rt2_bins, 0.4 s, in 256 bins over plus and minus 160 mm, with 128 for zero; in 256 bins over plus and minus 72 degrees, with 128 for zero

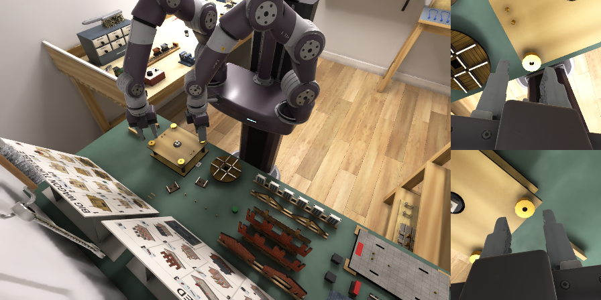R 415 -230 879, 1 0 -100, 77 -63 1, 39. L 298 -66 886, 1 1 -100, -57 -82 -1, 38. Base. Camera 731 349 1508, -52 -36 -77, -58 82 1

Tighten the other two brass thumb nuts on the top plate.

0 130 131 130 129 128 112 149 123 126 124 128 128 133 152 128 128 128
